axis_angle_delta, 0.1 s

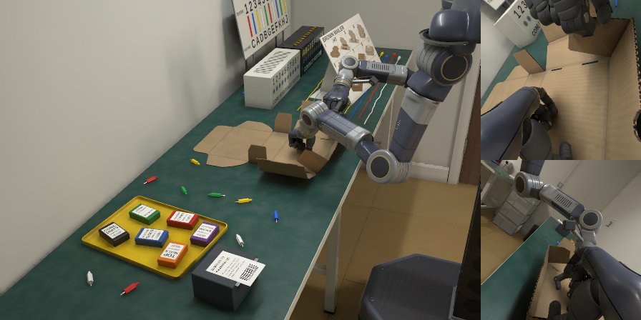R 407 -49 89, 1 45 -89, -4 89 45, 29, tips 18 17 107, 16 78 107, 6 43 74, -10 40 66, -21 39 60. L 485 40 -1, 1 0 -100, -64 77 0, 29, tips 16 -16 107, 16 -78 107, 6 -43 74, -10 -40 66, -21 -39 60. Base. Camera -7 1482 858, 40 -77 -50, -90 -43 -5

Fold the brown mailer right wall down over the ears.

right position: 3.5 0.0 -0.4; rotation: 0.06 -1.00 0.00 4.5; gripper: 2.9; thumb: -0.5 -0.1 -0.1; index: 0.0 0.0 0.0; middle: 0.0 0.0 0.0; little: -0.1 0.0 0.0
left position: -0.1 0.1 -1.1; rotation: -0.12 0.94 -0.31 0.6; gripper: 3.1; thumb: 0.0 0.1 0.1; index: 0.0 0.0 0.1; middle: 0.0 0.0 -0.1; ring: 0.0 0.0 0.0; little: 0.0 0.0 0.0
base: 0.0 0.0 0.0
